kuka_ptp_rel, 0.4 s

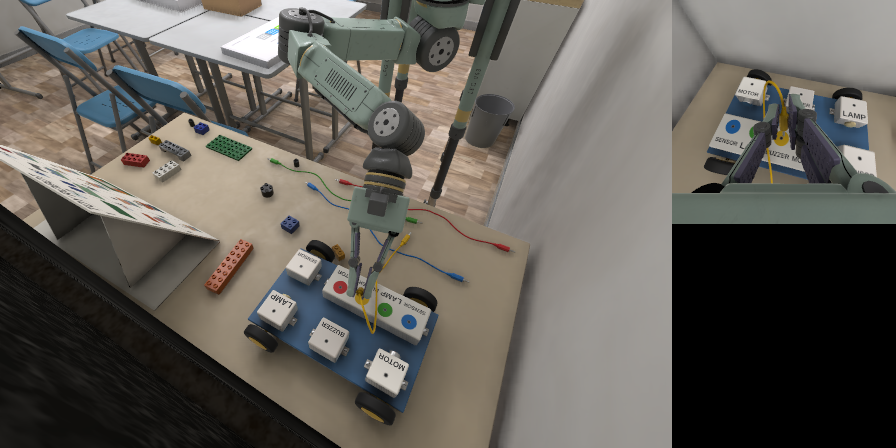R joints 47 101 -89 105 -123 59 63, 903 75 914, 77 10 -63, 14 -99 1, 11. Torso joints 590. Camera 1122 130 1357, -56 -25 -79, -41 91 0

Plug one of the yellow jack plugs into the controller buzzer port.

PTP_REL {A1 -0.92, A2 -1.10, A3 -0.88, A4 0.06, A5 -3.04, A6 0.36, A7 2.68}
GRIP(8.6)
